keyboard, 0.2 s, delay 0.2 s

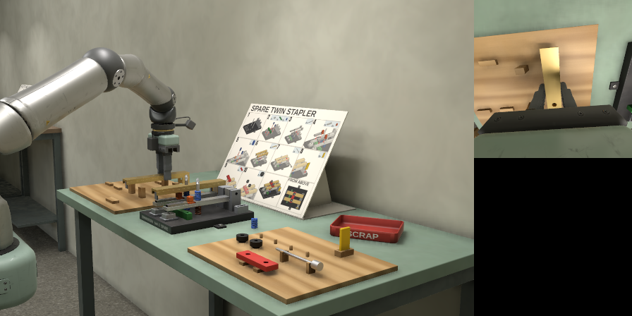R -213 306 1611, 0 100 0, 57 0 -82, 29. Base. Camera 373, 0 16 99, 100 0 0

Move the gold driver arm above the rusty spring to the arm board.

> f8 s2 x10
